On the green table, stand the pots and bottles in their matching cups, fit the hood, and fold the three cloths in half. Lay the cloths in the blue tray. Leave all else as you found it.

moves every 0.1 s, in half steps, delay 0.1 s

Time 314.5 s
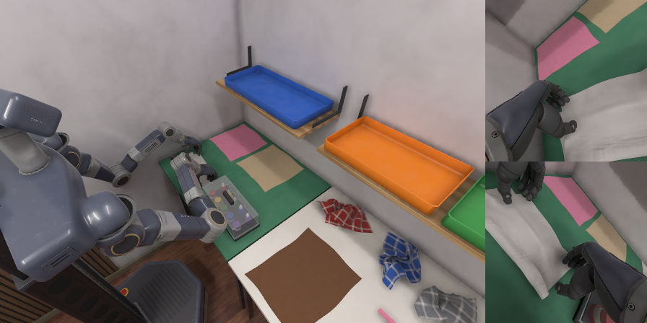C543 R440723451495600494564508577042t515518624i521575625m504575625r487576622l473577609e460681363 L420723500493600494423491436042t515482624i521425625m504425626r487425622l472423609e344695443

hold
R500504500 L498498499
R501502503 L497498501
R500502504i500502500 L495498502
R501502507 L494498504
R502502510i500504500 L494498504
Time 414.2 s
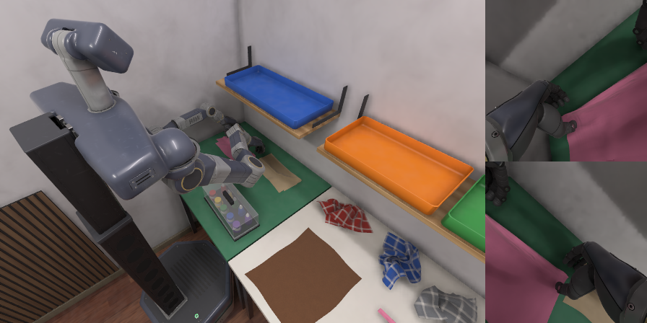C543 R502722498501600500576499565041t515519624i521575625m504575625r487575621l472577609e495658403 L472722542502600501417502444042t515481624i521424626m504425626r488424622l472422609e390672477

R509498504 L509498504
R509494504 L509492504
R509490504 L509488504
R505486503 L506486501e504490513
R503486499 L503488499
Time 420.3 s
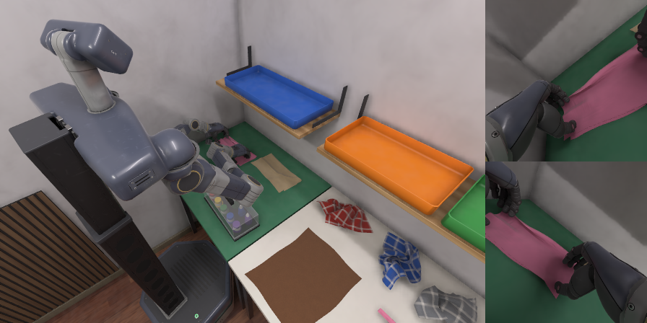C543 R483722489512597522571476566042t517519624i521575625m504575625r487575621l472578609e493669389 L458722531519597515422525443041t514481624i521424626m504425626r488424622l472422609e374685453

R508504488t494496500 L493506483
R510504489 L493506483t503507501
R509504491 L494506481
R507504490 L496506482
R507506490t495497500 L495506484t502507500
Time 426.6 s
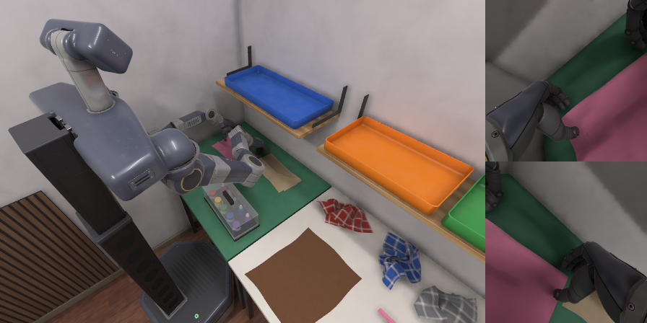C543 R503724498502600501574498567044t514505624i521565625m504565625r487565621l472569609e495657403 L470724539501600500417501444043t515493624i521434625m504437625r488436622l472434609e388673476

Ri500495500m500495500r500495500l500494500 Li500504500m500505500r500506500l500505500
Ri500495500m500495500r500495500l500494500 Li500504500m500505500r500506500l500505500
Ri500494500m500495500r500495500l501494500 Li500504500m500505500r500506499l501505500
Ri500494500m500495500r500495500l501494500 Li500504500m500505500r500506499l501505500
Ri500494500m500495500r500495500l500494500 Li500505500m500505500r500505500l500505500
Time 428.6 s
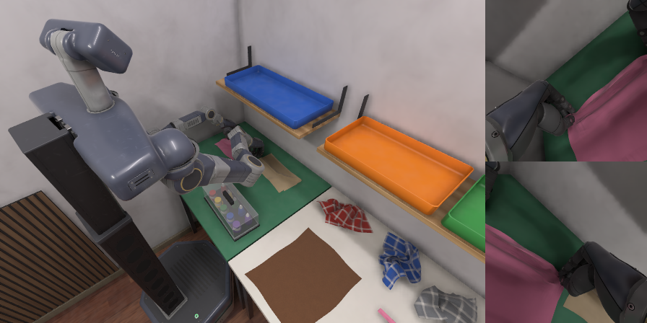C543 R503724499502600501574497567000t514535622i520542623m504543623r487547622l472549610e495657403 L470724539501600500417501444000t515470623i523456623m505456624r488453622l472451609e388673476

R503504499 L502506501t502483495i497508496
Rt503512496
hold
R503506499
L503506499
hold
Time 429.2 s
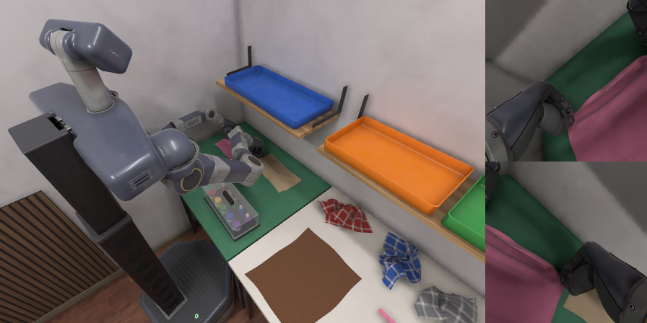C543 R503724499502600501574497567000t513535622i518543623m504543623r487547622l472549610e495657404 L470724539501600500417501444000t515470623i523456623m505456624r488453622l472451609e388673476

hold
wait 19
R502504496 L501504498
R502500496 L499500497
R502496496 L499496497
R500490496 L499490497t502483495
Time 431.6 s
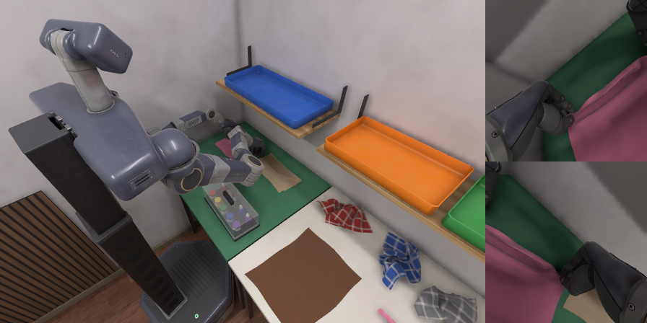C543 R503724499502600501574498567000t513535622i518543623m504543623r487547622l472549610e495657404 L471724539501600500417501444000t515470623i523456623m505456624r488453622l472451609e388673476

R497484496 L497482496
R496480496 L496478496
R496480496 L496480496
R497482496 L496484498
R499486497 L498488499
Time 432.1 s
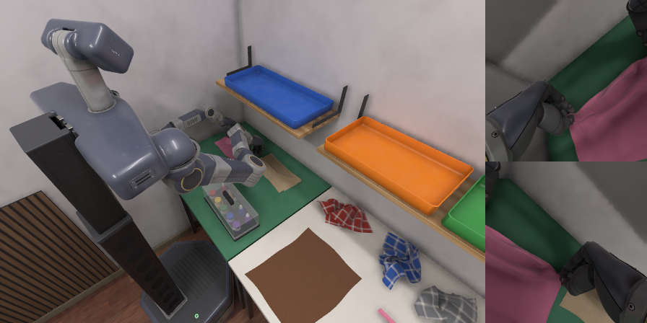C543 R503720498503600501574497567000t513535622i518544623m504543623r487547622l472549610e496657403 L470720538501600501417501444000t515469623i523456624m505455624r488453622l472451609e387674475

R499492497 L499490497
R499496497i502495497m500502499r500504500l500504500
hold
Rt503504499i501499499m500503500
Rt502493502i501503502m500503502
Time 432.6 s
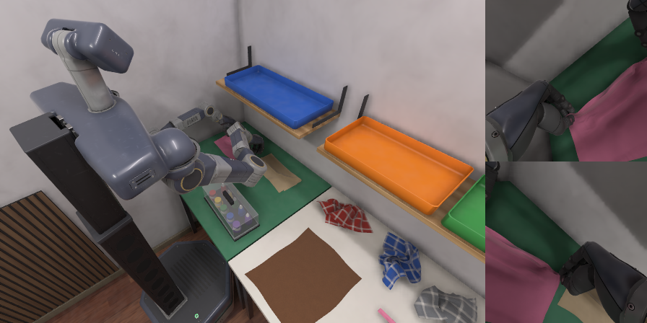C543 R503718498503600501574498567000t513537622i520545623m504546623r487550622l472551610e497657402 L470718538501600500417501444000t515469623i523456624m505455624r488453622l472451609e387674476

Rt501492502i500503502m500503502
Rt501501502i501504501m500503501
Rt500504501
Rt500505501
Rt500498500i501514501m500512500r501508499l500511500
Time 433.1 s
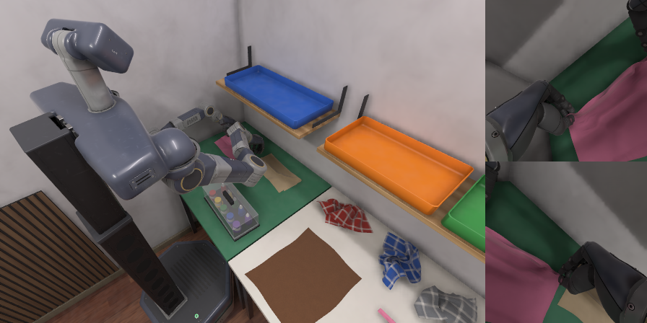C543 R503718498503600501574497567000t515534624i521547624m504550625r487551622l472553610e497657402 L470719538501600500417501444000t515469623i523456624m505455624r488453622l472451609e387674476

R498498499t500489500i502522501m500521501r500521501l500517500 L499496497
R498498499499500502500t500483500i500524500m500522501r500523500l500518500
R499498502499498502500i499517500m500514500r500515500l500510500 L498496499
R499498502l501509499 L498496499
R497498501501498503500
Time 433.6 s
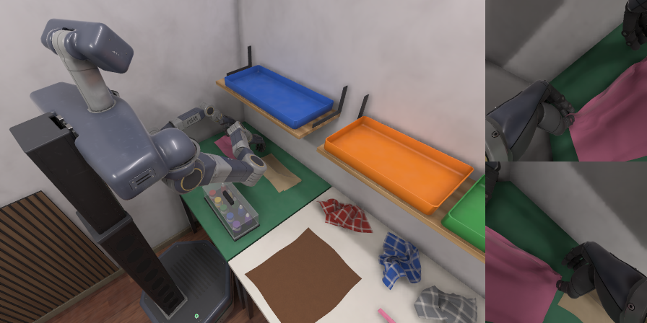C543 R503718499502600500574498567037t515521625i522573626m504573625r487574622l472572610e496656403 L470718538501600500417501444000t515469623i523456624m505455624r488453622l472451609e387674476

R497500501501496503500 L499494497
R498502499499496502500
R498504499 L499496497
R498506499 L499496497
R498508499e502496505
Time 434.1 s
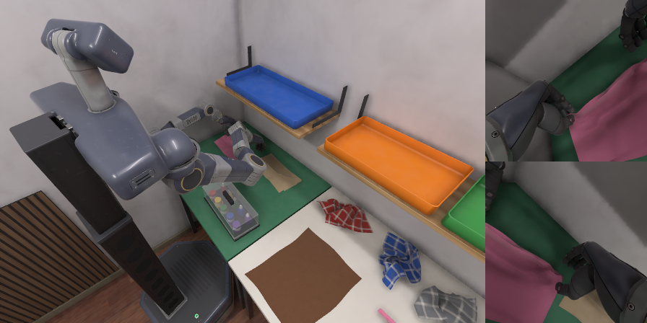C543 R502719499500600500572500569042t515518624i521575626m504575625r488575622l473577609e496656403 L470717538501600500417501444000t515469623i523456624m505455624r488453622l472451609e387674476

R499508497 L501496498
R502506496 L501494498
R501506498 L499494497
R499506497 L499496497
R499508497 L498496499
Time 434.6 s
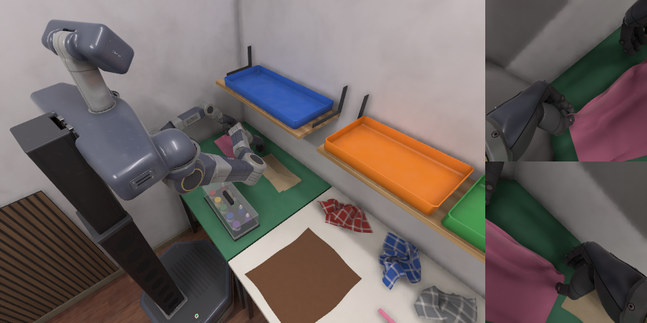C543 R502721500500600500572500569042t515518624i521575626m504575625r488575622l473577609e496656404 L470717538501600500417501444000t515469623i523456624m505455624r488453622l472451609e387674476

R499508497
R498506499 L499494497
R499504497
R499502497 L499496497
hold
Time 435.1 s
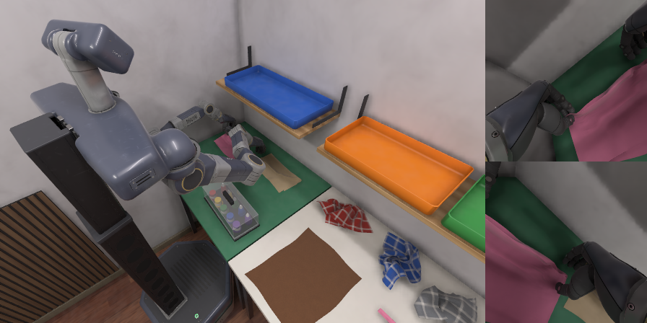C543 R502724500500600500572500569042t515518624i521575626m504575625r488575622l473577609e496657404 L470716538501600500417501444000t515469623i523456624m505455624r488453622l472451609e387674476

R499500497
hold
Rt501501500
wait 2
R502498501
R504494502
R503490504
R503490504
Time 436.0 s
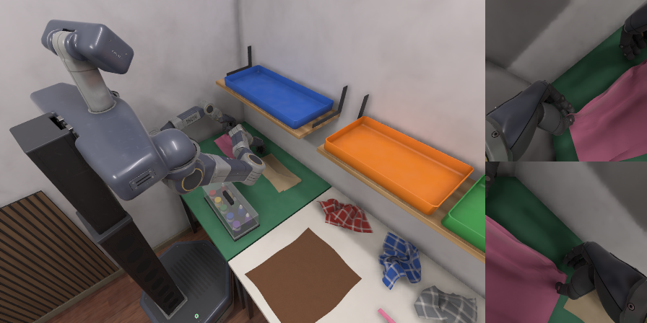C543 R503723500500600500572500569041t515519624i521575626m504575625r488575622l473577609e495657404 L470716538501600500417501444000t515469623i523456624m505455624r488453622l472451609e387674476

R504492502
R503494499
hold
hold
Rt499494500i500496500m500496500r500496500l500496500
Rt497484500i501493501m499493502r498493502l498490501
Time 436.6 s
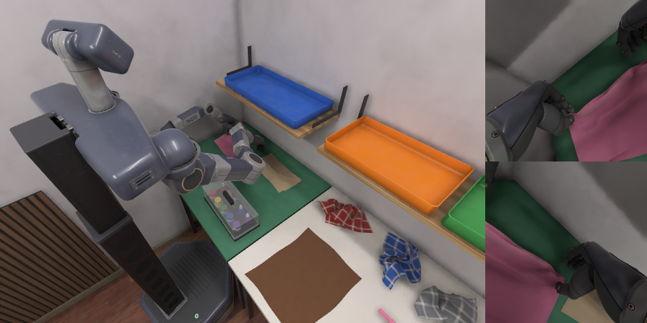C543 R503722501500600500572500569041t515519624i521575626m504575625r488575622l473577609e496656405 L470716538501600500417501444000t515469623i523456624m505455624r488453622l472451609e387674476

Ri501493501m499493502r498493502
Ri501493501m500493502r499492501l499491501
Ri500493500m501491500r501490499l500491500
Ri500493500m501490499r501490498l502491499
Ri499491499m500490498r501491498l502493499
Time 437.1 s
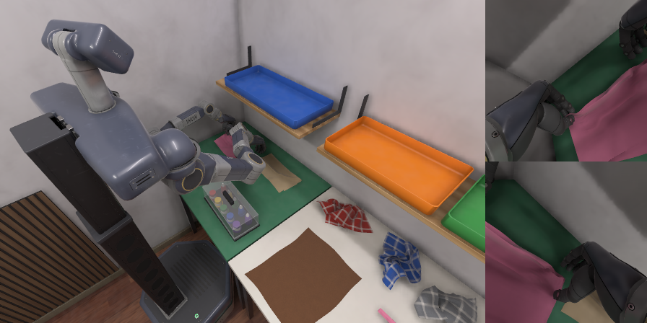C543 R503722501500600500572500569046t513503624i522565627m504564628r486564623l471564610e496656405 L470716538501600500417501444000t515469623i523456624m505455624r488453622l472451609e387674476

Ri499491499
Rm500497499
hold
hold
R498500499
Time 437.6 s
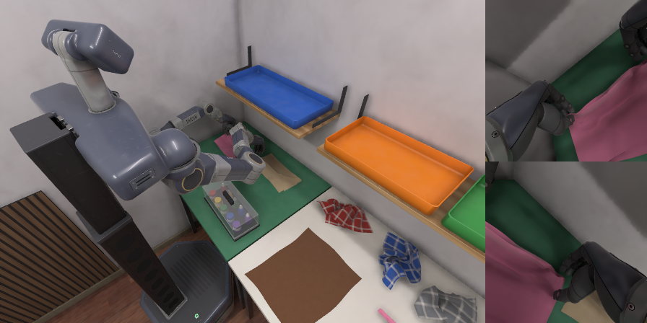C543 R503722501500600500572500569036t513503624i521554626m504555625r487555621l472557609e496656405 L470716538501600500417501444000t515469623i523456624m505455624r488453622l472451609e387674476

R498502499
R499504497
R500506496
R499506497
R499504497
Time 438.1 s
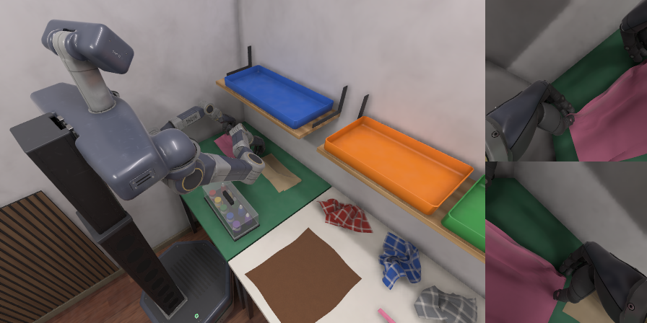C543 R503723501500600500572500569036t513503624i521554626m504554625r487555621l472557609e495656405 L470716538501600500417501444000t515469623i523456624m505455624r488453622l472451609e387674476

R499502497
hold
R499500497i500502500
Ri500505501
Ri501507501
hold
Rt502514500i501506500
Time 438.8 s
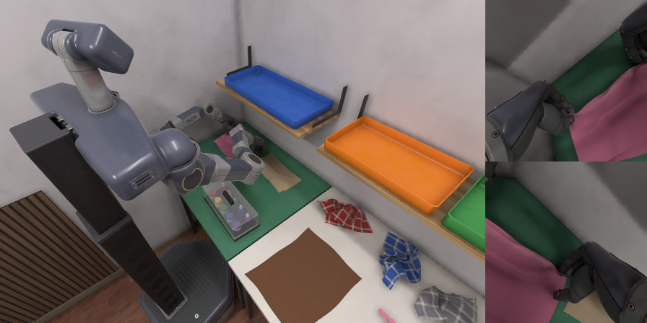C543 R503724501500600500572500569037t512503624i521556626m504554625r487555621l472557609e495656405 L470716538501600500417501444000t515469623i523456624m505455624r488453622l472451609e387674476

Rt504526500i500499500
Ri499494499
R501502498500500500500
Ri500497500
hold
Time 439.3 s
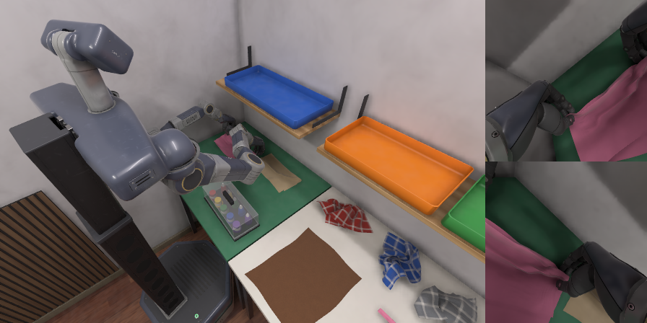C543 R503724501500600500572500569015t515524625i521554625m504554625r487555621l472557609e495656405 L470716538501600500417501444000t515469623i523456624m505455624r488453622l472451609e387674476

Ri500501500
hold
hold
hold
hold
hold
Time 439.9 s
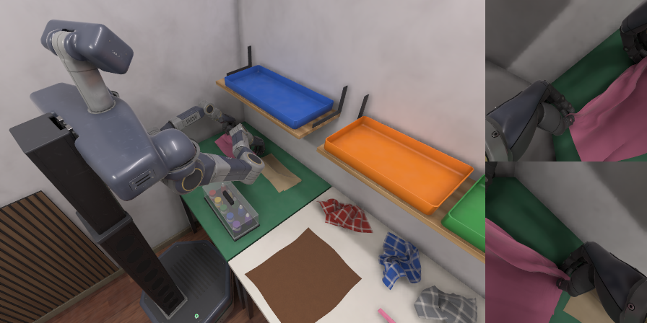C543 R503724501500600500572500569014t516525625i521554625m504554625r487555621l472557609e495656405 L470716538501600500417501444000t515469623i523456624m505455624r488453622l472451609e387674476

hold
R501502498
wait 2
Rt499510499i500496500m500495500r500496500l500495500
R501500498
Rt500509500i500495500m500494500r500495500l500495500
Rt500507500i500495499m500495500r500495500l500496500
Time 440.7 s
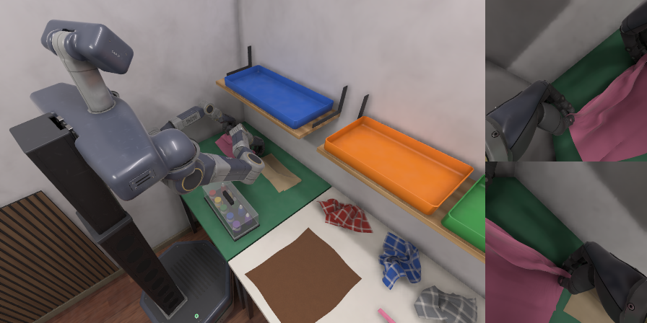C543 R503724501500600500572500569003t515533624i521551625m504550626r487551621l472552609e495656405 L470716538501600500417501444000t515469623i523456624m505455624r488453622l472451609e387674476

R501500498t500507500
Rt500508499m500498499
Rt501508498m500497498
Rt501516495i499493497m501495497
Rt502522492i499490496m501494497
Rt502523491i499489495m501493496
hold
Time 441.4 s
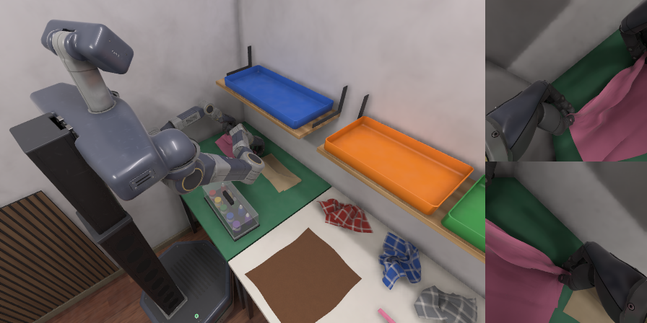C543 R503724501500600500572500569000t515536625i522549625m504548626r487547621l472549609e495656405 L470716538501600500417501444000t515469623i523456624m505455624r488453622l472451609e387674476

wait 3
R501500498
hold
hold
R503500499
hold
hold
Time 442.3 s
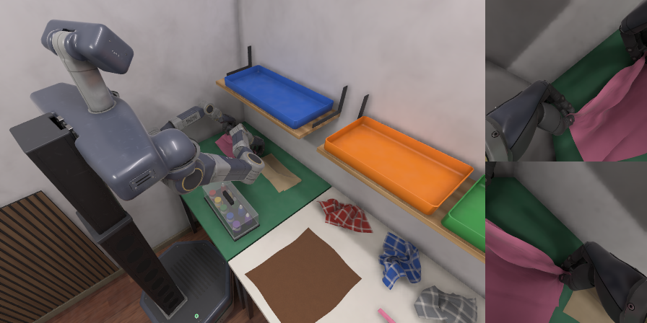C543 R503724501500600500572500569000t515537625i524549625m503548626r487547621l472549609e495656405 L470716538501600500417501444000t515469623i523456624m505455624r488453622l472451609e387674476

hold
R499498497 L499496497
R497496496
R497492496 L499496497
R498490495 L497494496
R496486494 L497492496
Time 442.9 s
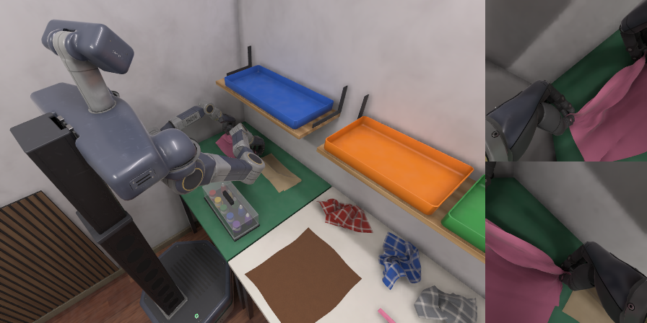C543 R503723501500600500572500569000t514538625i524548625m503548626r487547621l472549609e495656405 L470715538501600500417501444000t515469623i523456624m505455624r488453622l472451609e387674476

R495484493501500498500 L497492496
R495482493 L496494498501500498500
R495484493503502499500 L496494498
R496484494 L497492496
R496484494 L497492496
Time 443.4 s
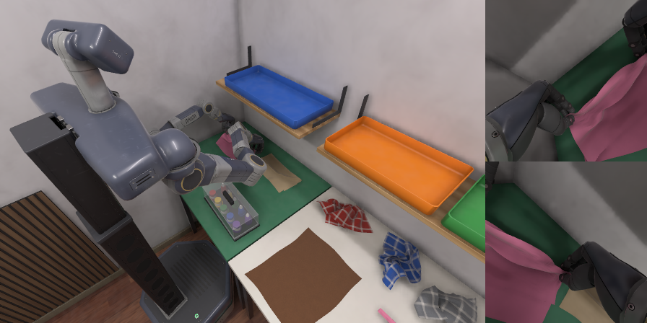C543 R502719500501600501573499568000t514538625i524548625m503548626r487547621l472549609e497656403 L469714538502600501417502444000t515469623i523456624m505455624r488453622l472451609e386674476

R496482496501500498500 L497494496
R494484495 L496494496503500499500
R495484493e507492499 L496492496
R496484494 L497492496
R498486495501500498500
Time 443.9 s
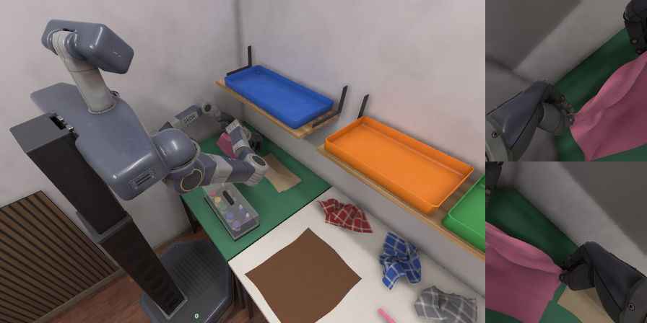C543 R501714498502600502573498568000t514538625i524548625m503548626r487547621l472549609e498656402 L468712538503600502417503444000t515469623i523456624m505455624r488453622l472451609e385675475

R496488496 L496494498
R496490494
R498492495500502500500
hold
hold
